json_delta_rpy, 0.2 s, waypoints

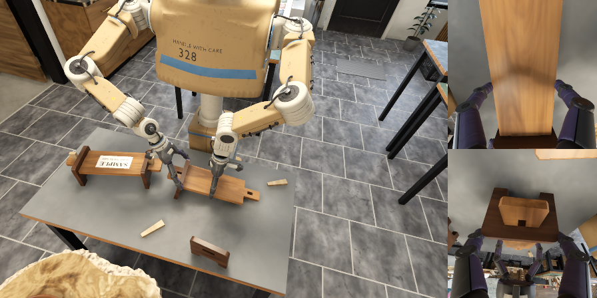R 340 -13 100, -5 49 -87, -99 -15 -3, 121, tips 0 -73 146, 0 64 147. L 329 102 59, 2 -13 -99, 99 10 0, 104, tips 0 63 146, 0 -58 147. Base. Camera 889 237 872, -67 -13 -73, -24 97 5

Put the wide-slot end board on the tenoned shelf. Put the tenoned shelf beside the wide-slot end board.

{"right": {"position": {"x": -0.7, "y": 0.4, "z": -0.6}, "rotation": {"roll": 0.0, "pitch": 0.0, "yaw": 0.2}, "grip": 1.00, "thumb": {"thumb_x": 0.0, "thumb_y": -2.7, "thumb_z": -0.2}, "index": {"index_x": 0.0, "index_y": 4.1, "index_z": 0.0}}, "left": {"position": {"x": -0.4, "y": -0.3, "z": 0.1}, "rotation": {"roll": 0.0, "pitch": -0.1, "yaw": -0.1}, "grip": 0.87, "thumb": {"thumb_x": 0.0, "thumb_y": 3.4, "thumb_z": 0.0}, "index": {"index_x": 0.0, "index_y": -3.1, "index_z": 0.0}}}
